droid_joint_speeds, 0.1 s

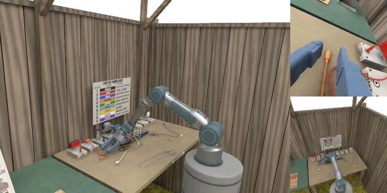R joints 2 58 88 85 63 27, 696 199 901, 21 88 -42, 97 -15 18, 34. Torso joints 188. Base. Camera -215 1284 1619, 47 -85 -23, -87 -50 5

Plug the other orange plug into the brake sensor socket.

[0.02, 0.10, 0.04, 0.23, 0.09, 0.00, 0.62, 0.000, 0.000, 0.000, 0.00]
